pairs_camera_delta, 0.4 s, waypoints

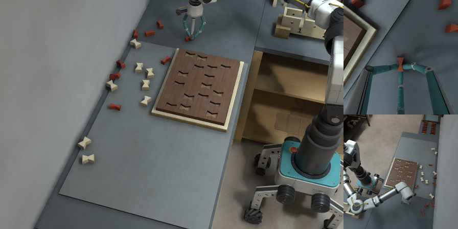R 101 -382 2166, -2 63 78, 14 -77 62, 11, tips 0 -13 198, 10 6 199, -9 6 198. Base. Camera 2259, 2 -63 -78

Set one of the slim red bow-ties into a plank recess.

position x=+3 y=-32 z=-51 rotation rx=+0.0 ry=-1.6 rz=-1.9 grip=-11 thumb thumb_x=+0 thumb_y=+10 thumb_z=-3 index index_x=-12 index_y=-8 index_z=-5 middle middle_x=+12 middle_y=-7 middle_z=-5 | base forward=+0 left=+0 turn_left=+0.0
